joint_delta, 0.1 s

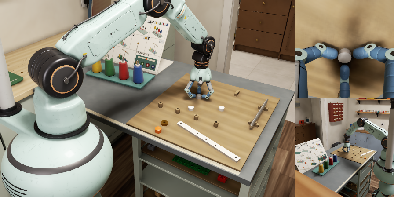R joints 16 58 73 1 45 -102, 587 -176 17, 0 -1 -100, 9 100 -1, 31, tips 0 -22 132, 21 12 132, -20 12 132. Torso joints 317. Base. Camera -457 -629 707, 69 49 -53, 57 -82 -2

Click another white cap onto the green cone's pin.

R500507498500494500493t500502500i496498500m504498500
